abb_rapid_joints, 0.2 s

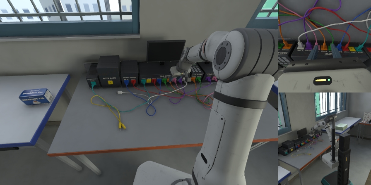R joints -10 25 99 11 38 -29, 651 136 101, 30 18 -94, -52 85 0, 44. Torso joints 391. Base. Head 17 46. Camera 1 174 603, 66 21 -72, 30 -95 0
MoveAbsJ [-10.4,25.3,98.7,11.3,37.5,-28.9], vmax, fine, tool0;
g_MoveTo 44.1;
Set_torso [390.7];
Set_base [0.0,0.0,0.0];
Set_head [17.4,45.8];

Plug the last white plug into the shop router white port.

MoveAbsJ [-16.4,22.6,102.9,12.6,36.2,-30.8], vmax, fine, tool0;
g_MoveTo 47.6;
Set_base [0.1,0.0,0.0];
